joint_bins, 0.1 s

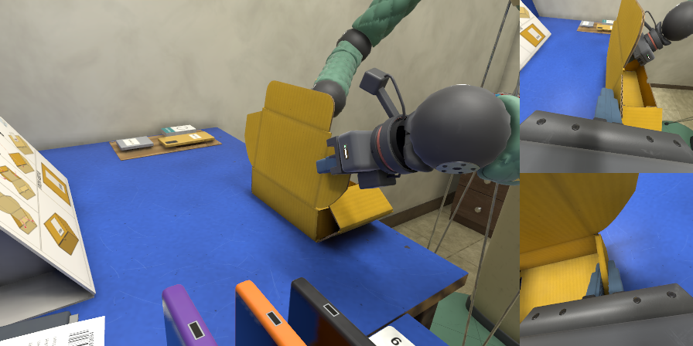R joints 21 38 -58 103 5 -53 54, 707 -149 839, 66 14 -74, 21 -98 0, 8. L joints 9 15 -13 98 70 -74 107, 713 77 948, 18 -84 -51, -98 -13 -13, 0. Torso joints 945. Base. Camera 980 496 1145, -32 -86 -40, -94 34 3

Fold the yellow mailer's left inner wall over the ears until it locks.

128 128 128 128 128 128 128 0 127 136 126 133 122 128 114 93 128 128 128 128
